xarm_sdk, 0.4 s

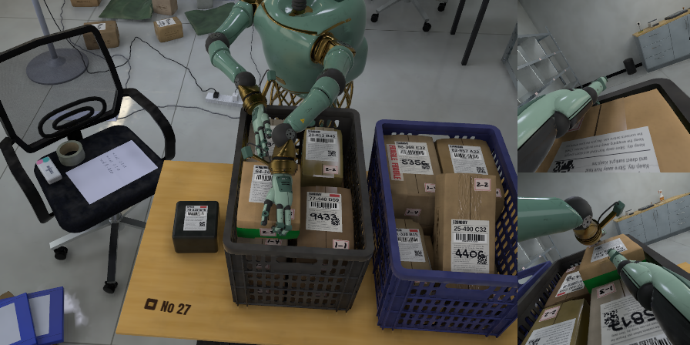R 385 296 279, -33 85 -41, 94 35 -1, 24, tips 47 88 62, 22 119 84, 4 128 86. L 583 460 261, 43 5 -90, -36 -91 -22, 0, tips 54 -80 67, 19 -68 88, 4 -71 94. Camera 1054 954 1160, -45 -51 -73, -75 66 0
right.set_servo_cartesian([384.7, 295.7, 279.4, -178.0, -65.7, 108.9])
right.set_gripper_position(248)
right.move_thumb(46.9, 87.5, 62.0)
right.move_index(22.1, 118.8, 83.8)
right.move_middle(3.8, 128.5, 85.9)
left.set_servo_cartesian([582.5, 459.9, 261.3, -166.4, -22.2, -26.7])
left.set_gripper_position(0)
left.move_thumb(54.4, -80.2, 66.6)
left.move_index(19.2, -67.6, 87.9)
left.move_middle(3.9, -70.6, 93.7)

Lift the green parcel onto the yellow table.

right.set_servo_cartesian([392.3, 305.2, 280.1, -178.9, -65.8, 109.7])
right.set_gripper_position(256)
right.move_thumb(46.9, 87.6, 62.1)
right.move_index(22.8, 120.3, 81.4)
right.move_middle(4.0, 129.2, 85.2)
left.set_servo_cartesian([576.6, 453.2, 261.8, -166.4, -22.3, -26.6])
left.move_thumb(54.8, -80.4, 66.6)
left.move_index(19.6, -66.9, 87.9)
left.move_middle(3.9, -70.1, 93.5)
